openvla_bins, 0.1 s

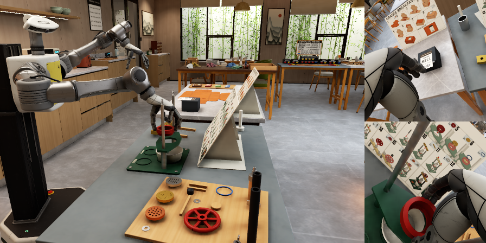R -72 24 1103, 0 96 29, 100 -2 7, 69, tips 12 10 134, 26 95 135, 7 95 135, -11 47 60. L -283 -340 1673, 0 96 29, -99 4 -13, 104, tips 9 10 133, 25 -112 135, 6 -113 135, -11 -113 131. Base. Camera 492, -1 -96 -29

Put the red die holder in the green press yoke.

130 132 129 128 128 128 134 128 128 128 128 128 128 128 128 128 128 128 128 128 128 128 128 128 128 255 128 128 128 128 128 128 128 128 128 128 128 128 128 128 128
